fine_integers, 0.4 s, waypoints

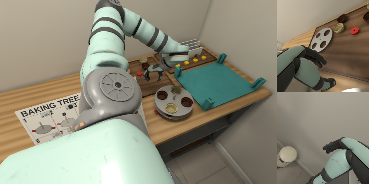R 401 -541 383, 0 0 -100, 100 0 0, 81, tips 13 -10 103, 18 89 104, 3 90 105. L 288 503 142, 0 -1 -100, 74 -67 1, 38, tips 13 -14 104, 18 -64 105, 3 -66 105. Base. Head 67 48. Camera 35 72 612, 24 61 -75, 92 -39 -2
40148,-54113,38345,-22212,-22215,-66,8060,1259,-1035,10330,1784,8898,10428,338,8962,10528,28794,50319,14180,28644,12675,-37,3800,1307,-1448,10425,1753,-6392,10477,305,-6625,10476,0,0,0,11747,8441

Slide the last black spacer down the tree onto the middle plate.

40184,-54094,38323,-22214,-22212,-57,8060,1258,-1031,10331,1784,8896,10429,337,8960,10529,19012,55716,11720,25273,18648,20,4196,1292,-1243,10455,1755,-6693,10530,302,-6604,10474,2,1,1,11743,8439
